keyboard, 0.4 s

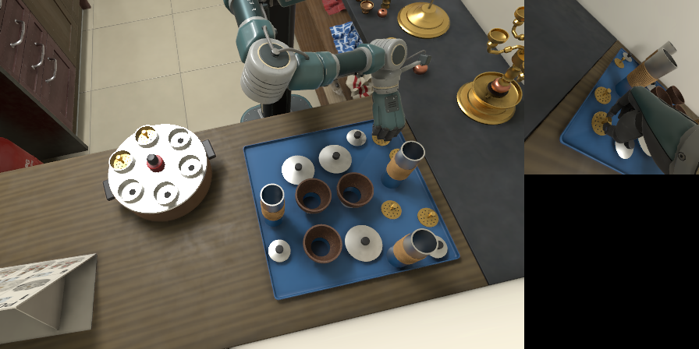R 304 770 484, 0 100 1, 23 1 -97, 3, tips 15 33 124, 16 58 126, 7 44 74, -10 41 67, -21 39 60. Base. Camera 811, -5 90 43, 100 5 0

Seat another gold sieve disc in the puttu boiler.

> a29 r60 s20 e3 x3 thumb 2 16 -5 index 2 -14 -6 middle 0 0 -3 ring 0 0 -4 little 0 0 -3
